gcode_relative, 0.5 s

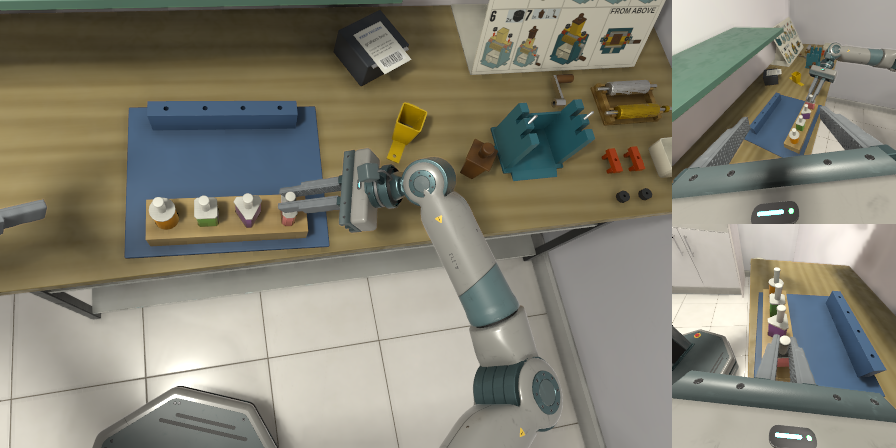R 638 -78 960, -12 80 -59, 99 15 1, 17. L 489 230 1219, 64 -57 -51, -65 -76 4, 128. Base. Camera 318 -108 1773, 34 -7 -94, 22 -96 16

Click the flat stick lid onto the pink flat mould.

T1 G91 G1 X1.2 Y0.0 Z19.8 A0.0 B0.0 C0.0 S32.8
T2 G91 G1 X1.5 Y0.2 Z-0.7
